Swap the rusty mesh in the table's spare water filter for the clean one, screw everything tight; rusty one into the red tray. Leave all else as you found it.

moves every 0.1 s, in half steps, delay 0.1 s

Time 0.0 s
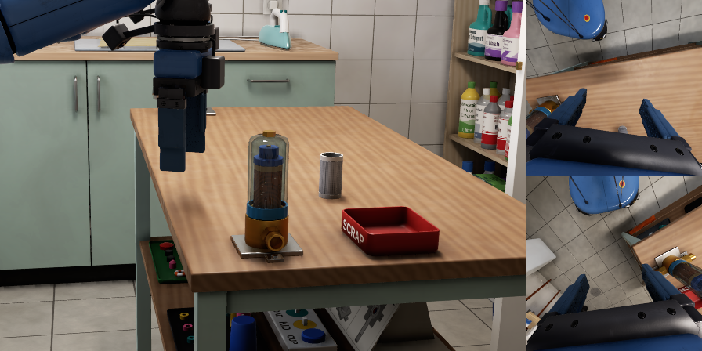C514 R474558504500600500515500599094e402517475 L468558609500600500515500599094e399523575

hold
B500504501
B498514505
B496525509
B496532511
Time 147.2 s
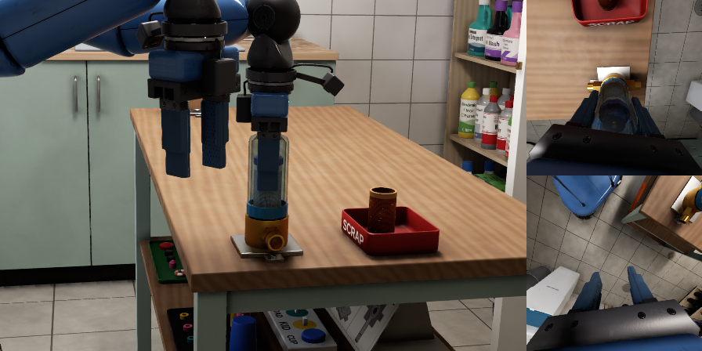C514 R479556483502600500564499577047e402523481 L500576548500600500492500400056e424518574

hold
hold
L501500502
hold
hold
hold
L500500500
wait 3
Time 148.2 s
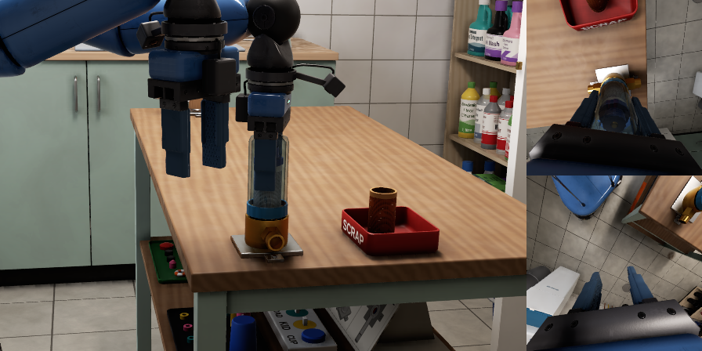C514 R479556483502600500564499577047e402523481 L500576548500600500486500401056e424518574

L501498502500502500510
L504498502
hold
L504498502500494500500
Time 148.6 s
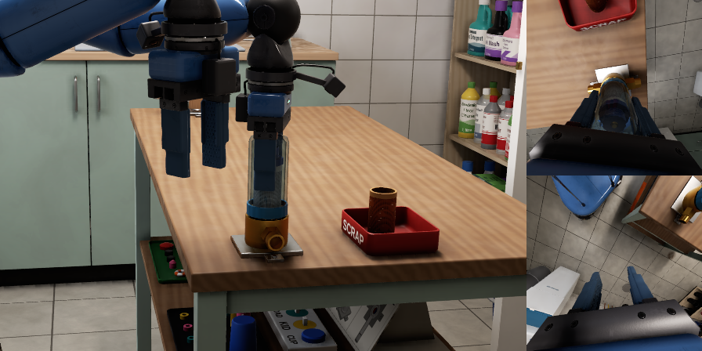C514 R479556483502600500564499577047e402523481 L500576548500600500485500401056e424518574

L501498502500472500500
L500500500500446500500
L500500500500420500500
L499498498500400500500
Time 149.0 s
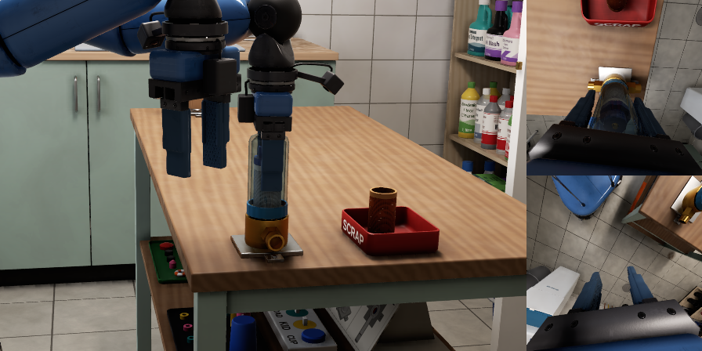C514 R479556483502600500564499577047e402523481 L501576548500600500515500401066e425518574

L497498499500392500500
L498500501500392500500
L500500500500390500500
L500500500501390502500
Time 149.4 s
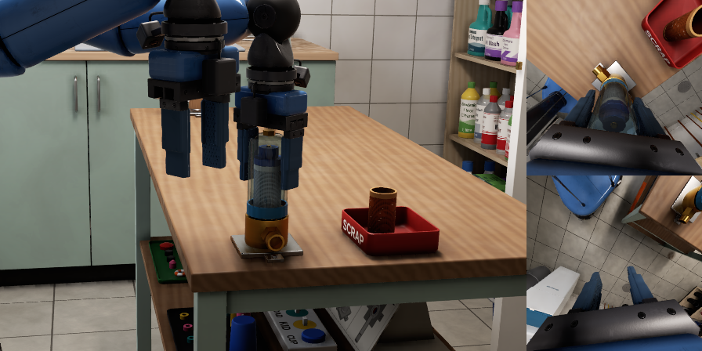C514 R479556483502600500564499577047e402523481 L500576548500600500588499452066e424518574

L500500500501390502500
L500500500500392500500
L500498500500390500500
L500498500500390500500
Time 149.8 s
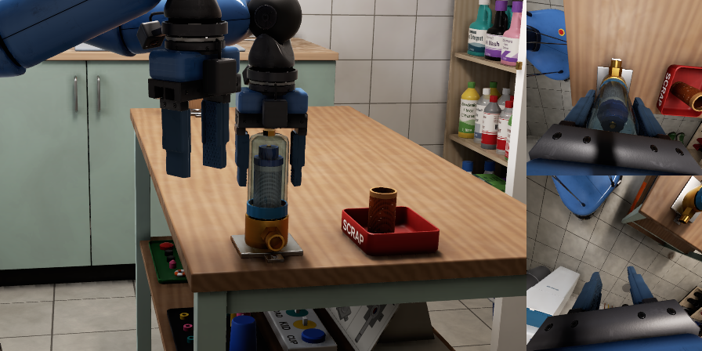C514 R479556483502600500564499577047e402523481 L500576548500600500594500533066e425518574

L500500500500390500500
L498500501500390500500
L498500501500390500500
L500500500500392500500
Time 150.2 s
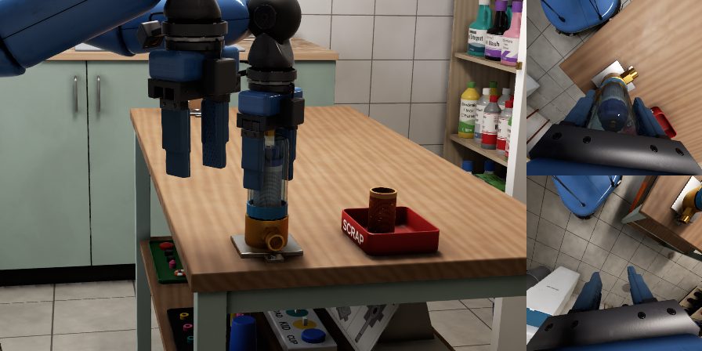C514 R479556483502600500564499577047e402523481 L500576548500600500548500588066e424518574

L500500500500392500500
L500498500500390500500
L500498500500390500500
L500500500500392500500
